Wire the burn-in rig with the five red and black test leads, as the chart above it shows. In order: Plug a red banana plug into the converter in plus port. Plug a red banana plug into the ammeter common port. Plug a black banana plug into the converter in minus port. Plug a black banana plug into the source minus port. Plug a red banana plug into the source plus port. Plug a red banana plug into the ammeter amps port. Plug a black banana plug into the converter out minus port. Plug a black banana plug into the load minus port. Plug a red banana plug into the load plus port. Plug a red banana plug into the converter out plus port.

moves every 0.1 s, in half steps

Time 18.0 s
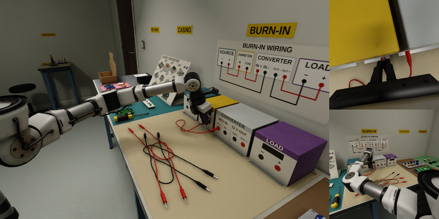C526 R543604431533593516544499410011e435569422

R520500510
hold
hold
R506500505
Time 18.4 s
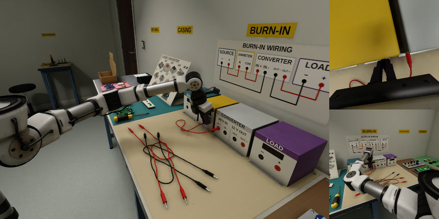C526 R543604431532594515544500410011e437569421

R500500500
R496500498
R495500497
R496498498501500498500
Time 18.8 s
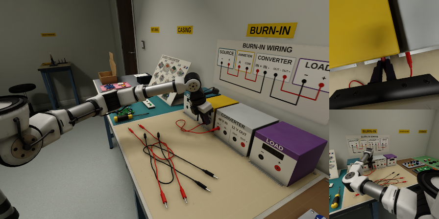C526 R543604431534593516544500410011e435569422

hold
hold
R498500499500500500515
R500500500
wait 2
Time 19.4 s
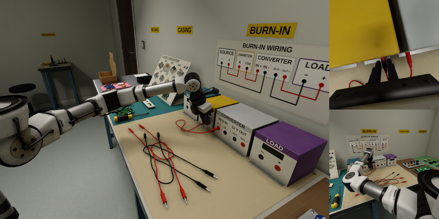C526 R543604431534593516544500410024e435569422

hold
R496496498500498500500
R485484495500492500500
R466470488500482500500
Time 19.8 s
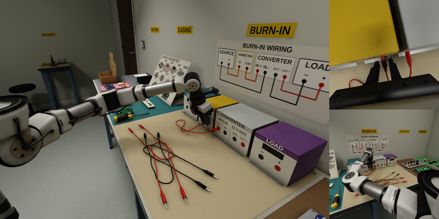C526 R542603431534593517546500411026e435569422

R437464478499464502500
R410468470497446501500
R394482466496434503500e448504519
R386496465496430503500e447494519
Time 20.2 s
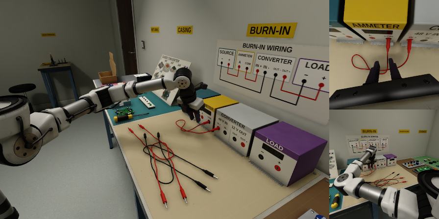C526 R526597426526593527572499431026e426567426

R385506462496428503500e446462520
R382510463496428503500e441426516
R382514465496426505500e442410510
R383514466496428505500e445408502
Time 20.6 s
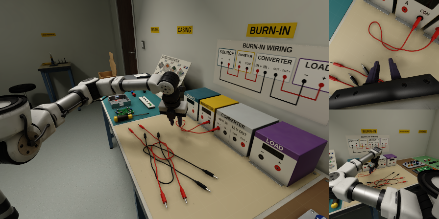C526 R504598418511593535596499473026e414556429

R396520472494432504500e454426498
R415530479495442502500e461446497
R448536493496462503500e478462496
R479532503499482502500e493480497
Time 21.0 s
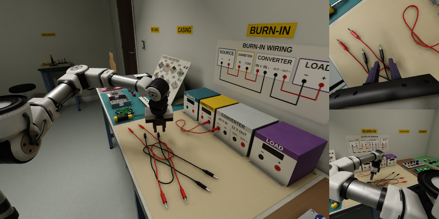C526 R488602414497594534600499510026e406544429

R495520506
hold
R499502502
hold
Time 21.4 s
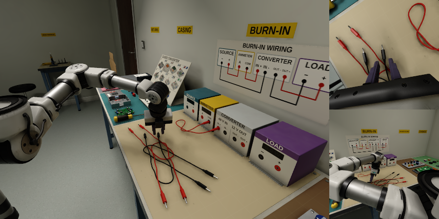C526 R486606415495594534599500514026e406543429

hold
R498502521500504500500
R496506540500508500500
R493520550500508500500
R496532540498506499500
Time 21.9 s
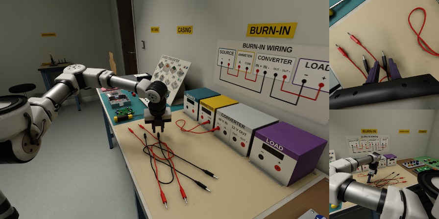C526 R486608421497594534599500510026e402545429

R498536528
R499530515
R499520497
R502508483
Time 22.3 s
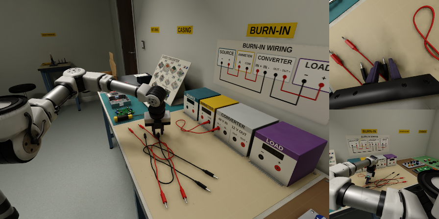C526 R485614425497594534600500509026e401548430

R502504472
R502506472
R502506479499500502474
hold
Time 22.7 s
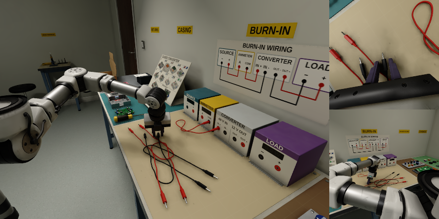C526 R485613421497594535600500509026e403547430

hold
R501506494496500498500
hold
R503506499
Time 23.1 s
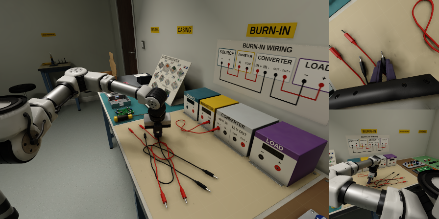C526 R485614420496594534600500509011e403548430

hold
hold
R508480497500510500500
R519454494500522500500
R551438482503540499500
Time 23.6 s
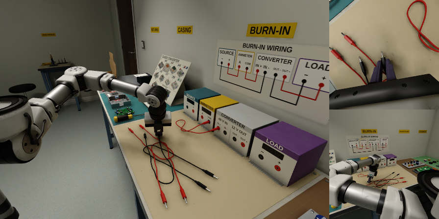C526 R487610420499594534600501502011e403546429

R582444469504558500500
R609464459505568498500
R618480455504570497500
R618492453502568496500
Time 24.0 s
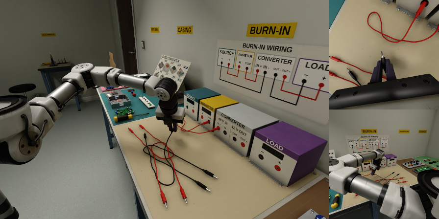C526 R503602414512593535594501466011e415543427

R619496451502568496500
R621498452502568496500
R619500456503566495500
R612508470503558495500
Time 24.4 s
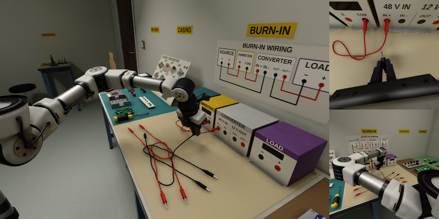C526 R530601404529593524564500423011e429546423

R599518484502548496500
R573520500501530498500
R547516509501514498500
R522508510501504498500
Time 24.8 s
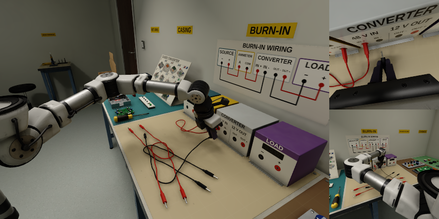C526 R546604402535592518545500410011e439551419

R509502504
hold
hold
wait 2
R510500507
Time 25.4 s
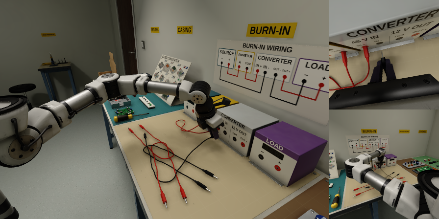C526 R547604403535592518544500410011e440551419

R519500511
R523500511
R522500509
R520498510
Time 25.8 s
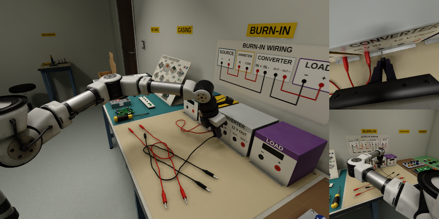C526 R551604405535592517544500410011e443552417

R520500510
R523500511
R527500513
R524502514501500498500
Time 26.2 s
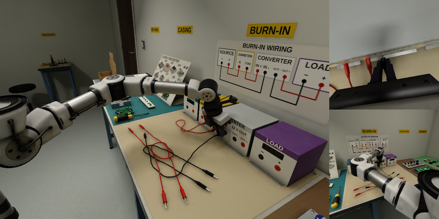C526 R555604407535592517544500410011e446553415

R521502512
hold
R514502509
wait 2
R506500505
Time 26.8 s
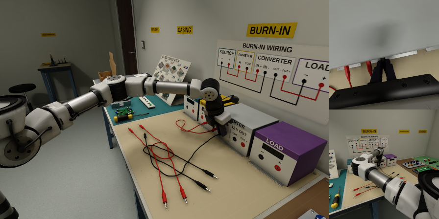C526 R556604407534593517544500410011e447553414

R499500502
R496500500
R495500497
hold
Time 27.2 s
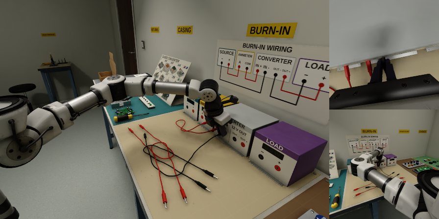C526 R556604407536592517544500410011e446553415

hold
R498500499500500500515
R502500501
hold
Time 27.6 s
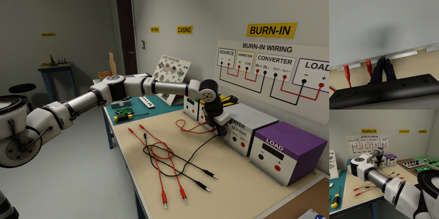C526 R556604407536591518544500410012e446553415

hold
hold
R496496498
R484484497500494500500
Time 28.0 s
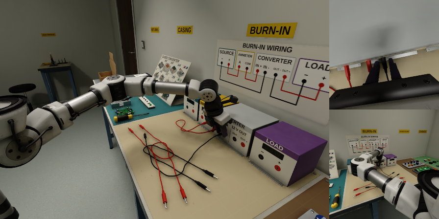C526 R555604407536592518544500410026e446553415

R465470494500484500500
R434464495497470501500
R405466498496458503500
R386480505496450503500
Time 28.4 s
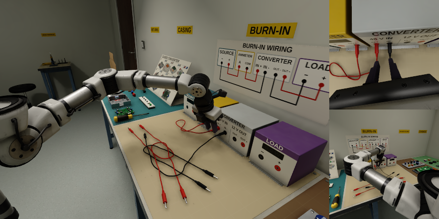C526 R544598406532592523559499420026e438547419

R380492509498446504500
R377502511498444504500
R377506511496444505500e433488523
R378506512496444505500
